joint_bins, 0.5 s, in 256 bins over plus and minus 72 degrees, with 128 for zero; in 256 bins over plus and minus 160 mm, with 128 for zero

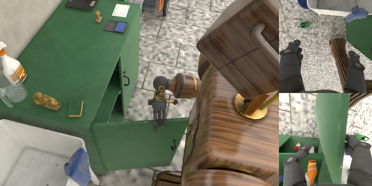R joints -25 23 127 35 -99 -92, 276 -251 849, -7 23 -97, -29 93 24, 81, tips 0 -49 145, 23 49 147, 0 49 146, -23 102 129. L joints -10 141 121 133 -57 112, 435 370 1234, 0 0 -100, 0 -100 0, 126, tips 0 76 145, 23 -74 147, 0 -74 147, -23 -74 147. Torso joints 853. Camera 256 346 1910, 12 -56 -82, -97 -24 2

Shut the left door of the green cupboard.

132 133 131 107 125 109 161 128 128 128 128 128 128 128 128 128 128 128 128 128 128 128 128 128 128 255 128 128 128 128 128 128 128 128 128 128 128 128 128
